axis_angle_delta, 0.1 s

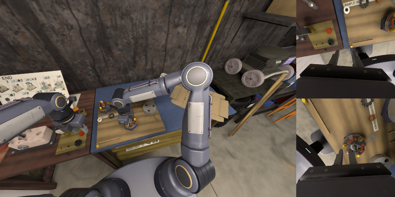R 382 16 104, 0 0 -100, 94 -34 0, 17. L 359 246 171, 0 0 -100, -28 -96 0, 40. Base. Camera 49 -20 666, 65 -18 -74, -27 -96 0

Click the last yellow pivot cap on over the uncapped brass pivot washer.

right position: -0.1 -2.4 2.6; rotation: -0.01 0.01 -1.00 5.0
left position: -2.0 -1.3 -4.8; rotation: -0.03 0.03 -1.00 1.5; gripper: 2.4
base: 0.0 0.0 0.0
